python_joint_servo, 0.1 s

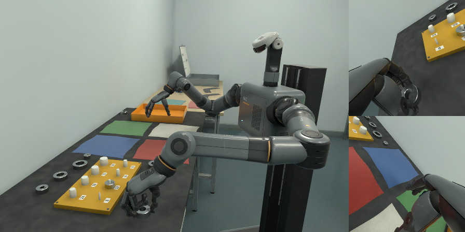R joints 8 58 11 132 54 -93 31, 503 -348 126, 0 0 -100, 100 0 0, 96, tips 17 -13 122, 29 106 124, 6 107 125, -18 107 121. L joints 48 77 -46 91 69 -56 29, 677 407 69, 1 0 -100, -100 0 -1, 35, tips 17 -16 123, 25 -68 125, 6 -67 124, -13 -42 57. Torso joints 566. Base. Camera 731 1030 523, -22 -94 -28, -98 22 2
right.servo_j([0.140, 1.009, 0.184, 2.297, 0.935, -1.632, 0.545])
right.gripper.move(0.096)
right.move_thumb(0.017, -0.013, 0.122)
right.move_index(0.029, 0.106, 0.124)
right.move_middle(0.006, 0.107, 0.125)
right.move_ring(-0.018, 0.107, 0.121)
left.servo_j([0.844, 1.340, -0.799, 1.588, 1.206, -0.978, 0.501])
left.gripper.move(0.035)
left.move_thumb(0.017, -0.016, 0.123)
left.move_index(0.025, -0.068, 0.125)
left.move_middle(0.006, -0.067, 0.124)
left.move_ring(-0.013, -0.042, 0.057)
torso.move(0.566)
base.move(0.000, 0.000, 0.000)

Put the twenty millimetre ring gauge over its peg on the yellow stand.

right.servo_j([0.139, 1.009, 0.183, 2.297, 0.933, -1.630, 0.545])
left.servo_j([0.897, 1.316, -0.806, 1.628, 1.195, -1.031, 0.533])
left.gripper.move(0.020)
left.move_thumb(0.020, -0.039, 0.118)
left.move_index(0.024, -0.056, 0.121)
left.move_middle(0.006, -0.057, 0.120)
left.move_ring(-0.013, -0.042, 0.056)
